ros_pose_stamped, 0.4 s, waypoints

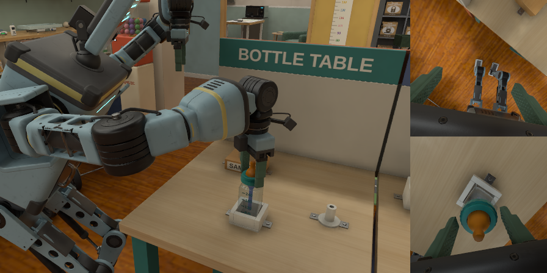R 613 -245 136, 2 0 -100, 39 -92 0, 66. L 387 193 319, 0 0 -100, 0 -100 0, 110. Base. Camera 530 -936 540, -4 91 -40, 100 5 1
right_pose: {position: {x: 0.6127, y: -0.2449, z: 0.1360}, orientation: {x: -0.981, y: -0.196, z: -0.008, w: 0.000}}
right_gripper: {position: 0.0663}
left_pose: {position: {x: 0.3872, y: 0.1928, z: 0.3187}, orientation: {x: 1.000, y: 0.001, z: 0.000, w: 0.000}}
left_gripper: {position: 0.1100}
base: {forward: 0.0000, left: 0.0000, turn_left: 0.000}

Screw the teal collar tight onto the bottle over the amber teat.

right_pose: {position: {x: 0.6130, y: -0.2447, z: 0.1361}, orientation: {x: -0.976, y: -0.217, z: -0.008, w: 0.002}}
right_gripper: {position: 0.0503}
left_pose: {position: {x: 0.3872, y: 0.1927, z: 0.3186}, orientation: {x: 1.000, y: 0.001, z: 0.000, w: 0.000}}
